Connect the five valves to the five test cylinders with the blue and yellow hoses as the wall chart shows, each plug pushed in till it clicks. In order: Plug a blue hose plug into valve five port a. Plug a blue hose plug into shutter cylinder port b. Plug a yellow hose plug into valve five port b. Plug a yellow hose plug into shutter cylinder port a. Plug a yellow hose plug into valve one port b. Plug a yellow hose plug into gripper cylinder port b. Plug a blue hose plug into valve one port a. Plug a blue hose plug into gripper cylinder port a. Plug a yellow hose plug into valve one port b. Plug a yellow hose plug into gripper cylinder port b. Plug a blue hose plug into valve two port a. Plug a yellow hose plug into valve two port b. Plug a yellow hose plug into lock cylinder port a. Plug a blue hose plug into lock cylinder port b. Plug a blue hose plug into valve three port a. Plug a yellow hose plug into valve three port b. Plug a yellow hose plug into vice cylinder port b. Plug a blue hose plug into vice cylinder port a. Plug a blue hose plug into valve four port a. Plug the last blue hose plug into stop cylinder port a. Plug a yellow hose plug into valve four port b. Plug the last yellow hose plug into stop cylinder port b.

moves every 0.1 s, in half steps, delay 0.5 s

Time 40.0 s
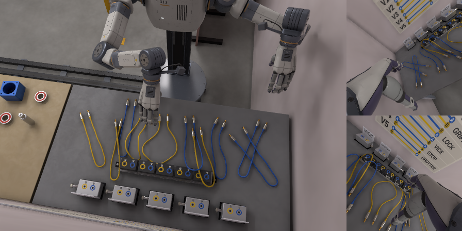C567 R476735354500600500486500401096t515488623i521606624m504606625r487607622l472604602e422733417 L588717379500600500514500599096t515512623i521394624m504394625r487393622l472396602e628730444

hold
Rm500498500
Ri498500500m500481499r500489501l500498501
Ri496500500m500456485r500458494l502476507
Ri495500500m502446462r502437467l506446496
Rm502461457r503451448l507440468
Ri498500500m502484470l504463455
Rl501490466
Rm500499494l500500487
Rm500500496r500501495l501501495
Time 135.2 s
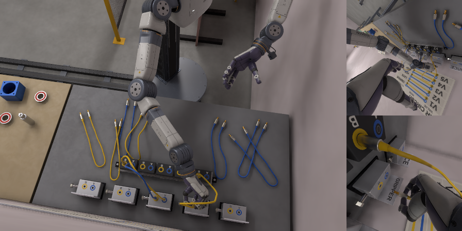C567 R512767262471544415594500467001t518535606i519557608m507545563r490543556l478542551e461744380 L559714370484498401584448487096t515512623i521394624m504394625r487393622l472396602e612671487

hold
hold
hold
R500514502498502500500t502518490i504483489
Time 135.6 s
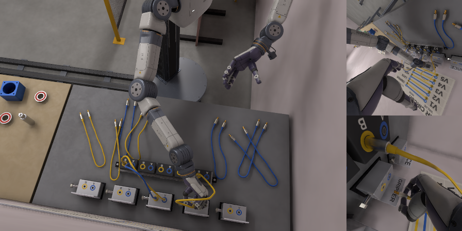C567 R512769262471544415594500467001t518535606i519557608m507545563r490543556l478542551e461745380 L559714370484498401584448487096t515512623i521394624m504394625r487393622l472396602e612671487

R500528504t502520488i504481487
R500538506
R500534504t503520488i504480487
R500528504
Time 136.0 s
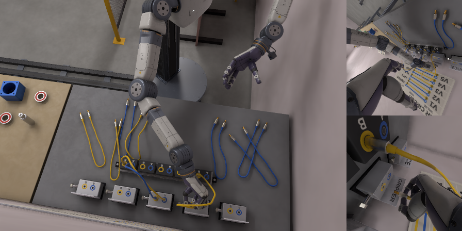C567 R512769262471544415594500467001t518535606i519557608m507545563r490543556l478542551e461745380 L559714370484498401584448487096t515512623i521394624m504394625r487393622l472396602e612671487

R500516504
R500510506
R501508508
R501510508
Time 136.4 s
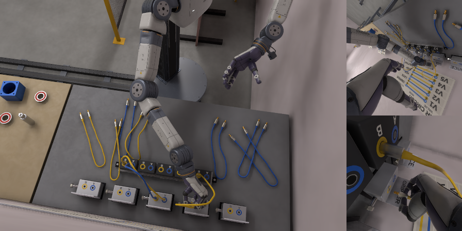C567 R512774263470544415594500466000t517535605i519557608m507545563r490543556l478542551e462747381 L559714370484498401584448487096t515512623i521394624m504394625r487393622l472396602e612671487

R498514504
R498518502
R496522502
R496522502
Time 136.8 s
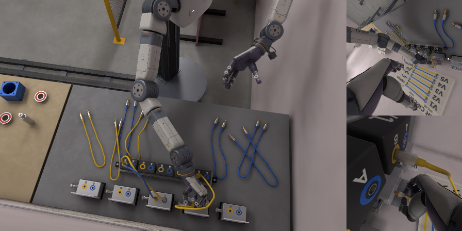C567 R512777263470543415594500466000t517535605i519557608m507545563r490543556l478542551e463749382 L559714370484498401584448487096t515512623i521394624m504394625r487393622l472396602e612671487

R496524502502500502500
R494528502
R494532502
R494536500
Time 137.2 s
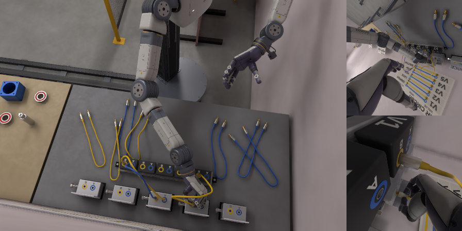C567 R512779264470543415594499466000t517535605i519557608m507545563r490543556l478542551e463750383 L559714371484498401584448487096t515512623i521394624m504394625r487393622l472396602e612671487

R494534498
hold
R492530501
hold
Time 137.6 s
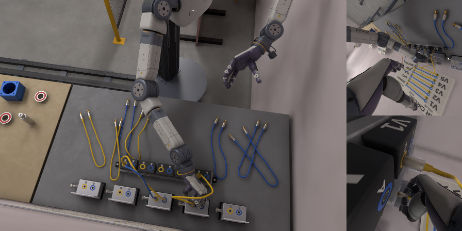C567 R512780265470543415594499467000t516536605i519557608m507545563r490543556l478542551e463751383 L559714371484498401584448487096t515512623i521394624m504394625r487393622l472396602e612671487

hold
hold
hold
hold
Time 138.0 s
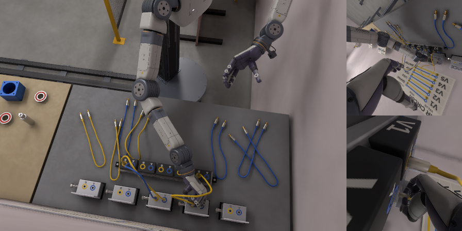C567 R512781265471543415594498467000t515536605i519557608m507545563r490543556l478542551e463751383 L559714371484498401584448488096t515512623i521394624m504394625r487393622l472396602e612671487

R496514500
R498502498t504515493i503484490
R500500498t501505498i501494497
Rt499499500i500501500
Rt499497500i500503500
Rt499495500i499504499
